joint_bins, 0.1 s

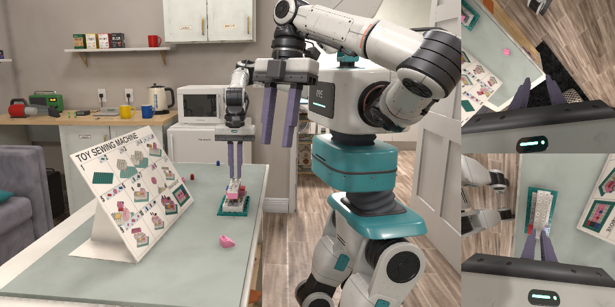R joints 107 38 -109 119 -83 77 1, 380 -141 933, 0 -1 -100, 97 -24 0, 13. L joints 134 65 -97 121 -69 110 -81, 353 312 1141, 15 13 -98, -68 73 -1, 41. Torso joints 367. Base. Camera 541 1061 1303, -12 -96 -24, -99 12 -2

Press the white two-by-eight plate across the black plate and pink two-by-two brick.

125 114 131 118 130 128 132 26 128 128 128 128 128 128 129 82 128 128 128 128
